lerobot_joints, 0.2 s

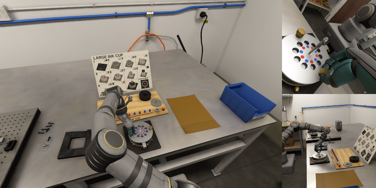R joints 123 -60 112 82 37 107 149, 417 86 71, 0 0 -100, -96 -28 0, 11, tips 13 28 104, 21 52 106, 5 51 104. Torso joints 579. Base. Camera 21 136 661, 73 -21 -65, -27 -96 0
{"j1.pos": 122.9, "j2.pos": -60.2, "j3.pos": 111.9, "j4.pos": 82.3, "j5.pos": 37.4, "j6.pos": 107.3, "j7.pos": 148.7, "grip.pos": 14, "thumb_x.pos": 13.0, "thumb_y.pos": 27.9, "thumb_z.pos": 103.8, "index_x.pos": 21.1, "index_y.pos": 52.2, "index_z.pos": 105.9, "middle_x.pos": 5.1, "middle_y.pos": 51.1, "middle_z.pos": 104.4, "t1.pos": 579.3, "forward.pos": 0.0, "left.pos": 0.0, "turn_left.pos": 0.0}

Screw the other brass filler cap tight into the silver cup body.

{"j1.pos": 123.2, "j2.pos": -60.4, "j3.pos": 111.9, "j4.pos": 82.0, "j5.pos": 38.0, "j6.pos": 107.6, "j7.pos": 149.7, "grip.pos": 12, "thumb_x.pos": 12.7, "thumb_y.pos": 27.0, "thumb_z.pos": 103.8, "index_x.pos": 21.3, "index_y.pos": 53.1, "index_z.pos": 105.9, "middle_x.pos": 4.2, "middle_y.pos": 51.3, "middle_z.pos": 104.5, "t1.pos": 579.3, "forward.pos": 0.1, "left.pos": 0.0, "turn_left.pos": 0.0}
